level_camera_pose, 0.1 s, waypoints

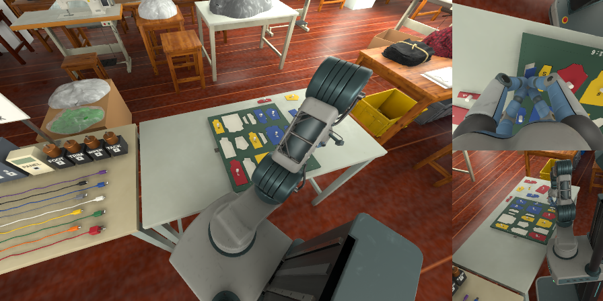R 392 662 504, 0 100 0, -96 0 29, 5, tips 0 -11 157, 12 0 157, 0 13 158, -12 0 157. Base. Head -48 54. Camera 722, 0 81 59, 100 0 0
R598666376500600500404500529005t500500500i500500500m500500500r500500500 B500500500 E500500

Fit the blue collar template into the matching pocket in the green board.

R598669376500600500404500529000t500519489i470501478m500468477r530501478 E503500
